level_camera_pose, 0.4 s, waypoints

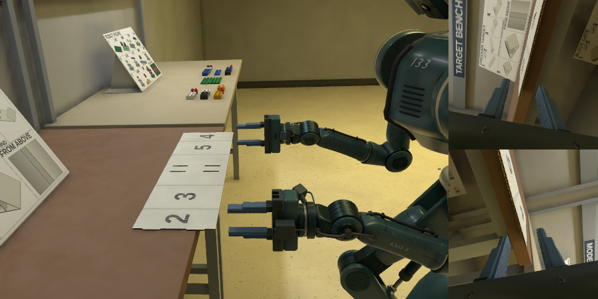R 33 411 1193, -100 1 8, -1 -100 1, 40. L 2 412 689, -100 0 7, 0 100 0, 40. Base. Camera 414, -2 36 93, 100 4 0
R508603548400501508499400501040 L500603422400500507500600500040 B500500500

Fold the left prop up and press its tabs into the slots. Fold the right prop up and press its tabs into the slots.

R497603549400501508499400501015 L489602423400500508500600500016
